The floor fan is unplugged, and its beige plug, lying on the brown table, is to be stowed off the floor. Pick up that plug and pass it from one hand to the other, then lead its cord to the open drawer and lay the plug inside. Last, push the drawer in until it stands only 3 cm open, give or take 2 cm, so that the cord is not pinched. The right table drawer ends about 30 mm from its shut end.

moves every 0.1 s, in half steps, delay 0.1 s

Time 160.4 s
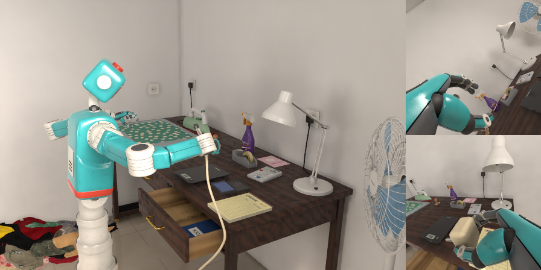C516 R503601566456547577587500549031t510510582i515551583m504551583r494528537l486527534e455591507 L420608679574567506433574494037t510492582i515446583m504446583r494473544l486474539e341607646

R498540500e504544503 L498542500e504544501
R496542497e502542500 L498542500e504546501
R496542497e502542500 L498542500e504546501
R496540499e504542501 L498540500e504544501
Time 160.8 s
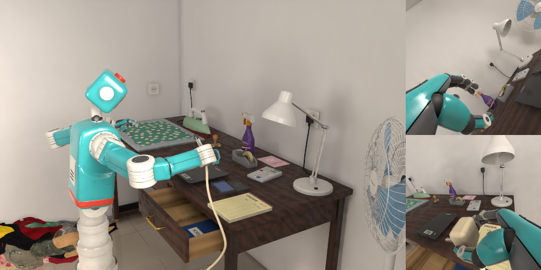C516 R503610566456547577587500550031t510510582i515551583m504551583r494528537l486527534e455600507 L419617679574567506433574494037t510492582i515446583m504446583r494473544l486474539e341617645

R496534499e504542503 L496536499e504542501
R496524499e504538503 L496526499e504536503
R496514499e504524503 L496514499e502524502
hold
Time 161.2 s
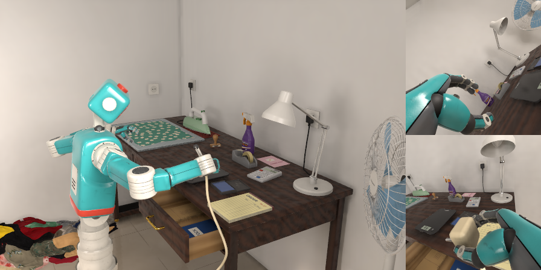C516 R503618566456547577587500550031t510510582i515551583m504551583r494528537l486527534e455608507 L419625679574567506433574494037t510492582i515446583m504446583r494473544l486474539e342626645

hold
hold
R498500500
hold
